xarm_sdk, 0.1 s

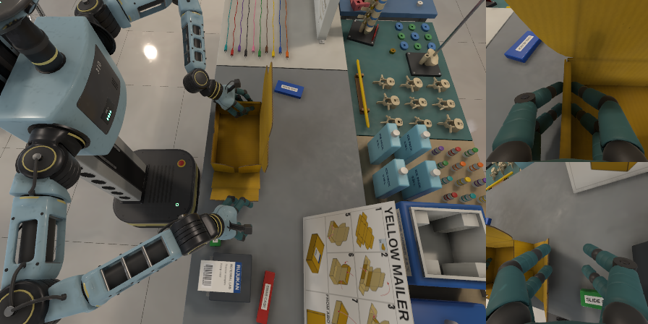R 501 -304 103, 50 34 -80, -4 -91 -41, 46, tips 19 -31 131, 19 31 131, -19 31 131, -19 -31 131. L 518 110 43, 77 -1 -64, -2 -100 0, 4, tips 19 10 131, 19 -10 131, -19 -10 131, -19 10 130. Base. Camera 505 -448 825, -1 40 -92, 100 0 -1
right.set_servo_cartesian([500.5, -303.5, 102.8, -152.7, -26.5, -15.5])
right.set_gripper_position(348)
right.move_thumb(18.9, -30.9, 130.8)
right.move_index(18.6, 31.0, 131.1)
right.move_middle(-18.6, 31.3, 130.9)
right.move_ring(-18.6, -31.4, 130.9)
left.set_servo_cartesian([517.8, 110.0, 43.4, -179.9, -50.0, -1.0])
left.set_gripper_position(30)
left.move_thumb(18.9, 10.1, 130.6)
left.move_index(18.6, -10.1, 130.6)
left.move_middle(-18.6, -10.5, 130.6)
left.move_ring(-18.6, 9.7, 130.3)
base.move(0.0, 0.0, 0.0)

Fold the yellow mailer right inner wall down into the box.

right.set_servo_cartesian([502.7, -311.5, 56.6, -141.8, -24.4, -21.2])
right.set_gripper_position(346)
right.move_index(18.6, 30.9, 130.9)
right.move_middle(-18.6, 31.6, 130.9)
right.move_ring(-18.6, -32.1, 131.0)
left.set_servo_cartesian([517.9, 109.9, 43.4, -180.1, -50.0, -0.9])
left.set_gripper_position(0)
left.move_thumb(18.9, -1.8, 125.6)
left.move_index(18.6, 9.4, 120.7)
left.move_middle(-18.6, 8.2, 121.5)
left.move_ring(-18.6, -7.2, 121.6)
base.move(-0.1, -0.2, 0.0)
